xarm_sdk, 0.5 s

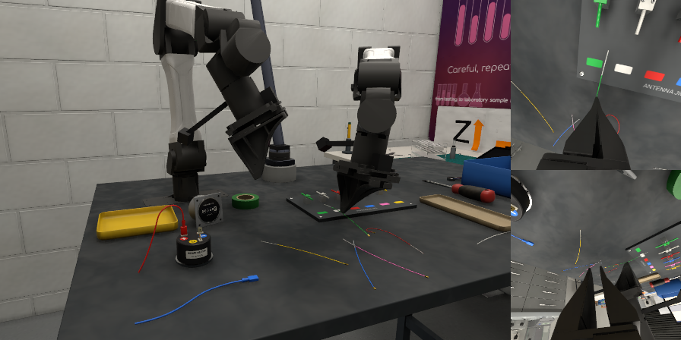R 339 -254 118, 30 40 -87, -81 59 -1, 13. L 367 -77 34, 3 -20 -98, 15 97 -19, 0. Camera 859 -524 252, -87 45 -22, 46 89 0
right.set_servo_cartesian([339.1, -254.4, 118.0, -179.5, 29.8, -126.0])
right.set_gripper_position(151)
left.set_servo_cartesian([367.2, -76.8, 34.1, -168.9, 3.7, 171.7])
left.set_gripper_position(0)

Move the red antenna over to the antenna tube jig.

right.set_servo_cartesian([339.1, -254.5, 118.0, -179.5, 29.8, -126.0])
right.set_gripper_position(155)
left.set_servo_cartesian([354.2, -78.5, 26.6, -170.3, 2.6, 173.1])
